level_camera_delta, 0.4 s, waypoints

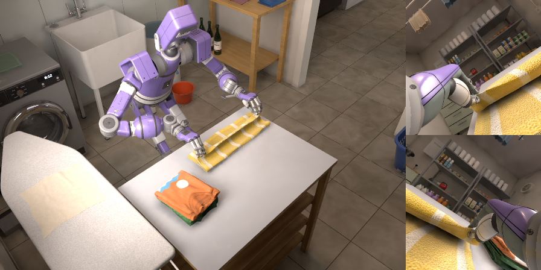R -47 1222 1232, 49 70 -52, 48 -71 -51, 0, tips 16 38 124, 21 55 127, 1 52 128, -13 47 122. L 243 1221 1521, 49 70 -52, -48 71 51, 0, tips 16 -37 125, 21 -51 126, 4 -50 126, -13 -47 122. Base. Camera 2102, -2 67 74, 100 3 0

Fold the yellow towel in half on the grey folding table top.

R491512511497500497500t504534482i498473487m505485491r500500500 L489511511497500497500t504464482i497523489m501511494r500500500
